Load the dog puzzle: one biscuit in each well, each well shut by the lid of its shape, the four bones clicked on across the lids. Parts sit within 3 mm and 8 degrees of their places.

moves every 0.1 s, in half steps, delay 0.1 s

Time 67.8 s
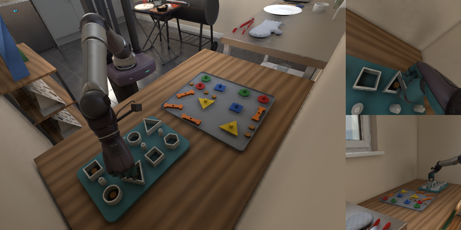C546 R460626312500600500546500411017t515525624i515569625m506544566r490541559l478540553e425553419

R499496502m500501504
Rm500500502r500499505
Rm500500502r500500502l500500502
Rr500500502
Rm500500502
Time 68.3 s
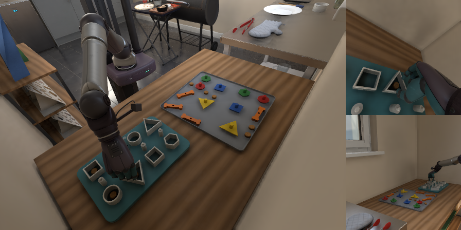C546 R459626312500600500546500411018t515524624i515570625m507544572r490540565l478539559e425553419

hold
R500494503m500500502l501500501
R503478507
R510458514m500499501
R529448535
R552450561
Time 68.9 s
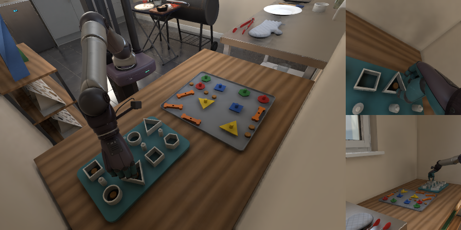C546 R460623313500600500546500411018t515524624i515570625m507544574r490540566l479539560e425551420

R571462582
R581478594
R583492598
R583496598
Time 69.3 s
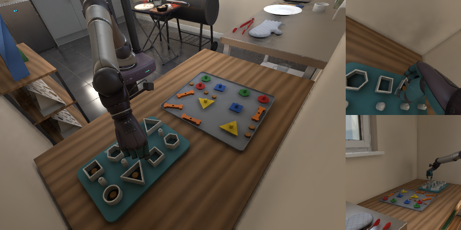C546 R471616325500600500546500411017t515524624i515570625m507543574r490540566l479539560e430541430

R583498598
R581498597
R583498598500500500500
R583498598
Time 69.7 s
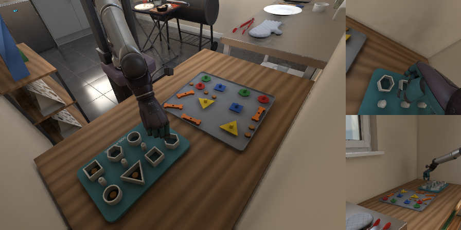C546 R484616341500600500546500411017t515524624i515570625m507543574r490540566l479539560e436533441

R583498598
R582498599
R583498598
R583498598
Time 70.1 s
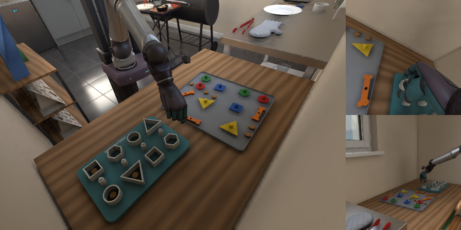C546 R501616360500600500546500411017t515524624i515570625m507543574r490540566l479539560e443528453

R581498597
R581500597
R581500597
R581498597
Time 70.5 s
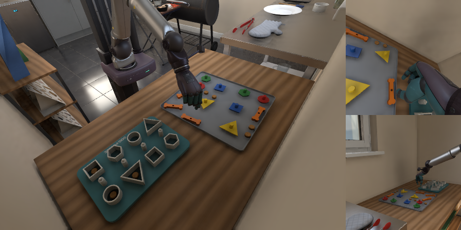C546 R516616378500600500546500411017t515524624i515570625m507543574r490540566l479539560e449526463

R581498597
R581500597500502500500
R581510597
R577522592
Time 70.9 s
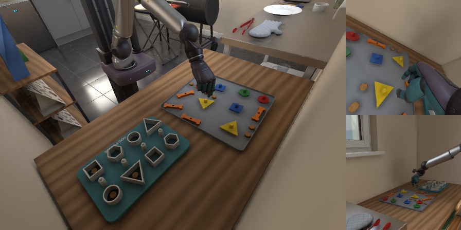C546 R531616396500600500546500411017t515524624i515570625m507543574r490540566l479539560e455526472

R563538574
R545552554
R522550531
R507540515
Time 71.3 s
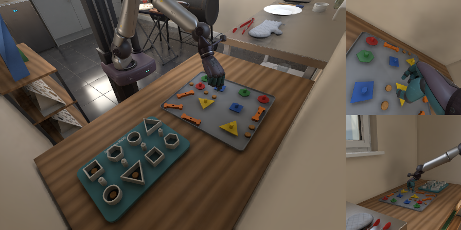C546 R543622410500600500545500411017t515524624i515570625m507543574r490540566l479539560e463529478

R499524504
R497512500
hold
hold
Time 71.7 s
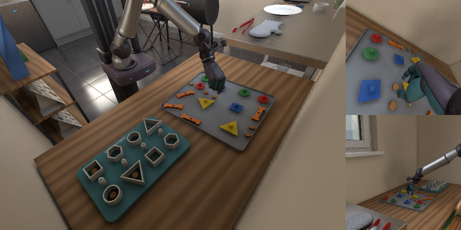C546 R544628411500600500545500411017t515524624i515570625m507543574r490540566l479539560e466531478

hold
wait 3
R497498498
hold
hold
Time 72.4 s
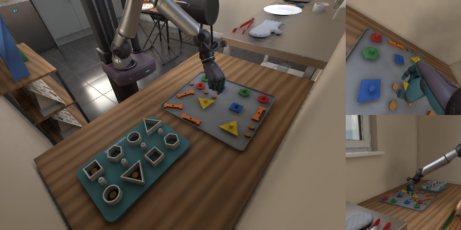C546 R544628411500600500545500411017t515524624i515570625m507543574r490540566l479539560e466531478

hold
R497514500
R497528500
R496540502
R496538502
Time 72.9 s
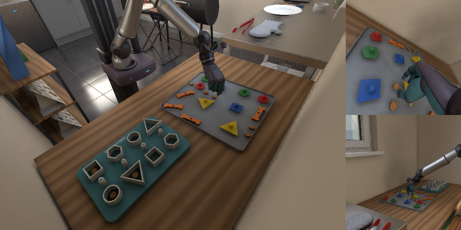C546 R544630411500600500545500411017t515524624i515570625m507543574r490540566l479539560e467532478

R496532502
R497524500
hold
R498504499
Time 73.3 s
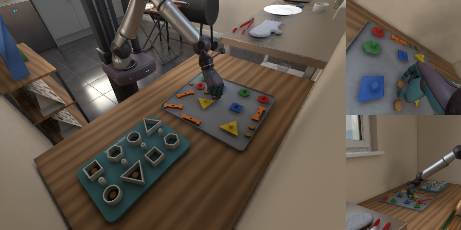C546 R544637411500600500545500411017t515524624i515570625m507543574r490540566l479539560e471534478

hold
R497500500
hold
Ri500501500
hold
Rt500504500i500496500
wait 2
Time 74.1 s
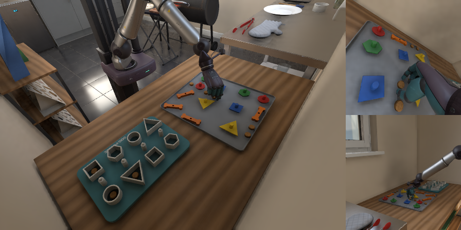C546 R544637411500600500545500411017t515524624i515570625m507543574r490540566l479539560e471534478

Rt500503500i500495500
Rt500503500i500495500
Rt500503500
Rt500501500
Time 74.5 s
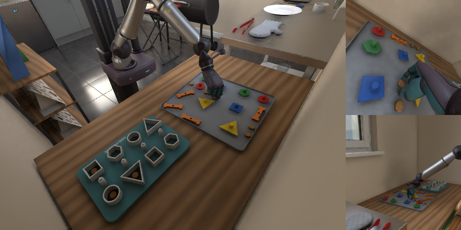C546 R544637411500600500545500411010t515529624i515566626m507543574r490540566l479539560e471534478

Rt500503499i501495498r500500499l500500499
Rt500507498i501491497m500500498r500500497l500500498
Rt501511497i502488497m500500497l500500497
R497488500m500500497r500500497
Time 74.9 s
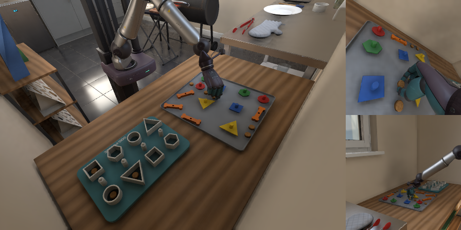C546 R544637411500600500545500411009t515530624i515563625m507543573r490540565l479539558e471534478

R496468499m500500497r500500497l501501497
R487440491m500500497r500500497
R469416478m500500497r500500497l501501498
R446414462t501511497m500500497r500500497l500500498
